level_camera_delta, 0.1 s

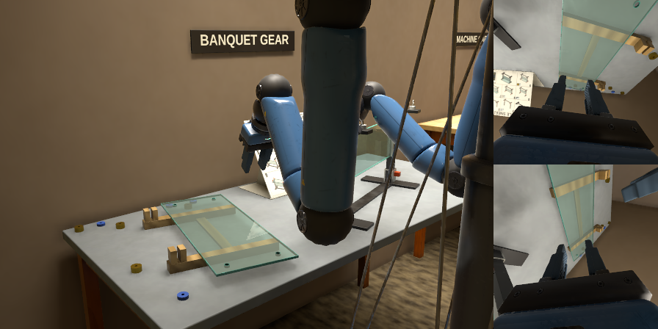R 170 285 1198, -71 70 3, -67 -66 -34, 35. L 12 284 1084, -20 86 46, -89 3 -45, 36. Base. Camera 532, -1 25 97, 100 2 0

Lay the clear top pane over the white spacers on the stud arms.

R500520500 L500520500 B500500500
